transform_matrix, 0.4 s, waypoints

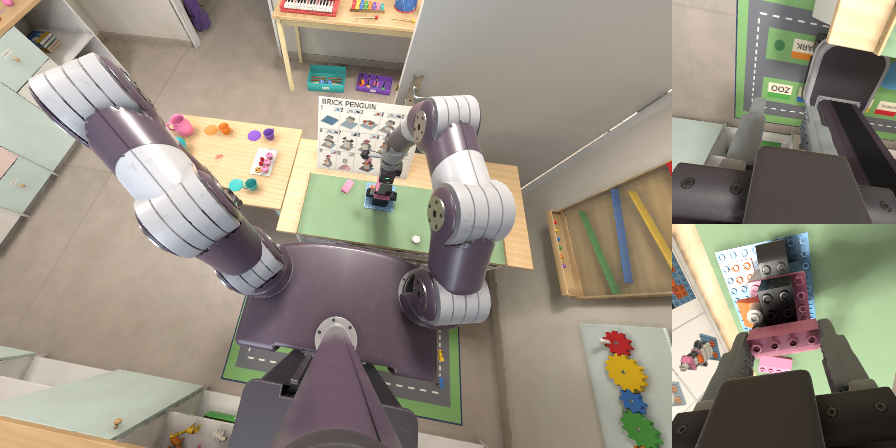R 479 -92 149, -1 0 -100, -100 1 1, 62. L 232 389 208, 0 0 -100, 0 -100 0, 36. Base. Camera -2 11 898, 36 6 -93, 16 -99 0
right matrix: -0.009 -1.000 -0.007 0.479 -1.000 0.009 0.002 -0.092 -0.002 0.007 -1.000 0.149; gripper: 0.062
left matrix: 1.000 -0.005 -0.004 0.232 -0.005 -1.000 -0.003 0.389 -0.004 0.003 -1.000 0.208; gripper: 0.036
base: 0.000 0.000 0.000

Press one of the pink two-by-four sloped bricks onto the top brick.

right matrix: -0.009 -1.000 -0.006 0.479 -1.000 0.009 0.002 -0.094 -0.002 0.006 -1.000 0.144; gripper: 0.052
left matrix: 1.000 -0.005 -0.003 0.232 -0.005 -1.000 -0.003 0.389 -0.003 0.003 -1.000 0.208
